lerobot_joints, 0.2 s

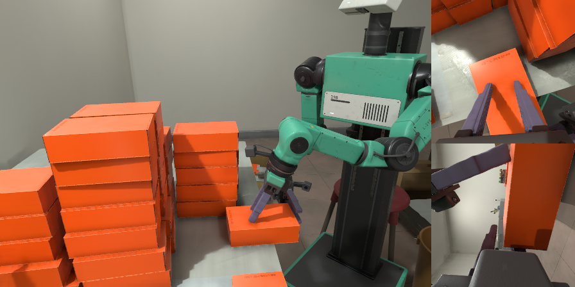R joints -17 -1 -6 112 81 -43 8, 468 1 51, 67 74 0, 0 0 -100, 22. L joints 44 -8 -40 73 29 -88 168, 553 -79 65, 22 -34 -91, -84 -54 0, 40. Torso joints 685. Camera 1078 319 522, -65 -66 -37, -70 71 -4
{"right_j1.pos": -17.0, "right_j2.pos": -1.3, "right_j3.pos": -6.1, "right_j4.pos": 112.3, "right_j5.pos": 80.8, "right_j6.pos": -43.0, "right_j7.pos": 8.2, "right_grip.pos": 28, "left_j1.pos": 44.3, "left_j2.pos": -8.2, "left_j3.pos": -40.1, "left_j4.pos": 73.5, "left_j5.pos": 28.6, "left_j6.pos": -88.2, "left_j7.pos": 168.3, "left_grip.pos": 50, "t1.pos": 684.6}

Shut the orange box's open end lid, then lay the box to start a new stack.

{"right_j1.pos": -16.6, "right_j2.pos": -1.2, "right_j3.pos": -6.0, "right_j4.pos": 112.2, "right_j5.pos": 80.7, "right_j6.pos": -43.0, "right_j7.pos": 8.5, "right_grip.pos": 27, "left_j1.pos": 44.2, "left_j2.pos": -8.2, "left_j3.pos": -40.2, "left_j4.pos": 72.8, "left_j5.pos": 28.6, "left_j6.pos": -88.2, "left_j7.pos": 168.2, "left_grip.pos": 50, "t1.pos": 684.5}
